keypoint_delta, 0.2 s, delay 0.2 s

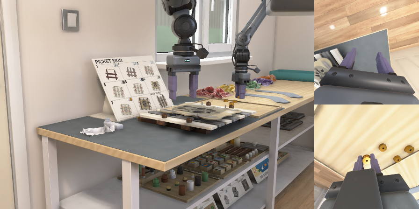R 430 292 1784, 0 100 0, -38 0 92, 24. L 81 173 1076, 0 100 0, -91 0 -40, 60. Base. Camera 354, 0 19 98, 100 0 0

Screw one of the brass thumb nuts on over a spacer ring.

R449449417503500515498500485 L500500500 B500500500
